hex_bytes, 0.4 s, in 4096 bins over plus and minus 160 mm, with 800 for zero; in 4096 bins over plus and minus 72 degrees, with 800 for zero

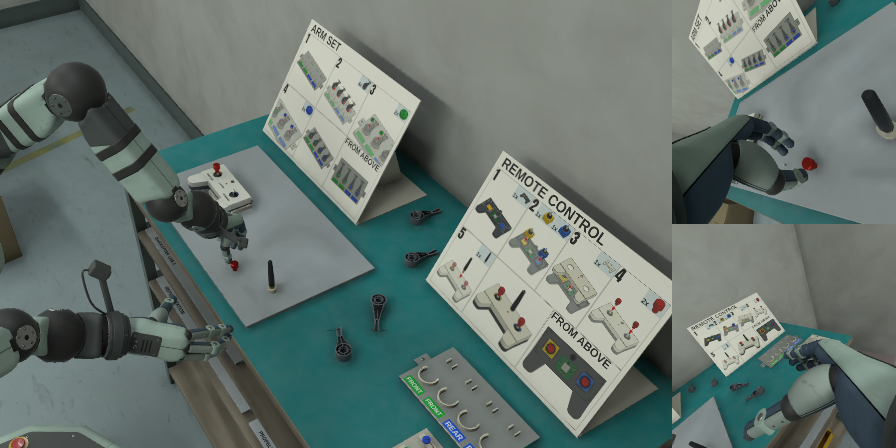R -197 836 747, 42 40 81, 85 13 -51, 81, tips 13 -10 103, 18 89 104, 3 90 105, -11 90 102. L -201 1041 1101, -1 100 -2, -30 -2 -95, 28, tips 13 -19 105, 20 -60 105, 6 -60 106, -8 -34 55. Base. Camera 1099, 0 66 75, 100 0 0

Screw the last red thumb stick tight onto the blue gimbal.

80080080080080080000080080080080080080080080080080080080081481790D800800800A62800800800800800800800800800800800800800800800
